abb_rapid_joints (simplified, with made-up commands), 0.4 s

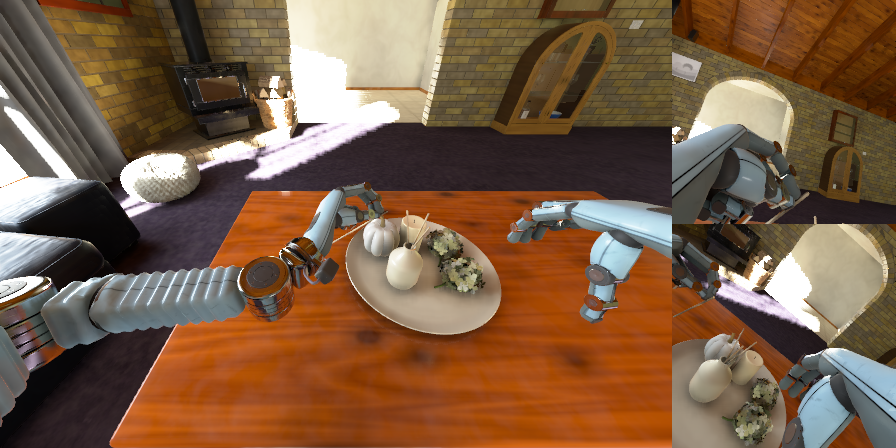R joints -27 86 81 144 75 -68 51, 518 -300 283, 0 0 -100, 100 0 0, 108, tips 16 23 126, 25 155 127, 7 155 127, -11 156 122, -28 156 103. L joints 83 60 -64 125 155 46 -37, 672 -76 264, 21 -87 -44, -89 1 -45, 0, tips 15 -88 123, 25 -93 126, 5 -94 126, -10 -65 58, -22 -62 51. Torso joints 21. Camera 311 0 525, 78 0 -63, 0 -100 0
T_ROB_R: MoveAbsJ [-27.2,85.6,80.8,143.8,74.9,-68.1,50.6], v10, fine, tool0;
T_ROB_R: g_MoveTo 108.0;
T_ROB_R: Set_thumb [16.1,22.8,126.3];
T_ROB_R: Set_index [24.9,155.2,127.3];
T_ROB_R: Set_middle [6.5,155.2,127.3];
T_ROB_R: Set_ring [-11.4,155.9,122.4];
T_ROB_R: Set_little [-28.0,155.9,103.0];
T_ROB_L: MoveAbsJ [83.1,59.9,-63.7,125.5,155.1,46.5,-36.5], v10, fine, tool0;
T_ROB_L: g_MoveTo 0.0;
T_ROB_L: Set_thumb [15.4,-88.0,123.2];
T_ROB_L: Set_index [24.8,-93.5,126.1];
T_ROB_L: Set_middle [5.5,-94.3,126.3];
T_ROB_L: Set_ring [-10.0,-64.8,57.8];
T_ROB_L: Set_little [-22.0,-62.3,51.1];
Set_torso [21.1];

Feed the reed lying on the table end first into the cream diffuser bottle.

T_ROB_R: Set_middle [6.6,155.1,127.3];
T_ROB_R: Set_ring [-11.4,155.8,122.5];
T_ROB_L: MoveAbsJ [85.6,44.5,-60.6,127.4,158.5,69.9,-37.4], v200, fine, tool0;
T_ROB_L: Set_thumb [18.0,-101.6,116.4];
T_ROB_L: Set_index [22.7,-84.8,123.1];
T_ROB_L: Set_middle [5.5,-85.0,122.2];
T_ROB_L: Set_ring [-9.9,-64.5,58.1];
T_ROB_L: Set_little [-21.4,-62.3,50.8];
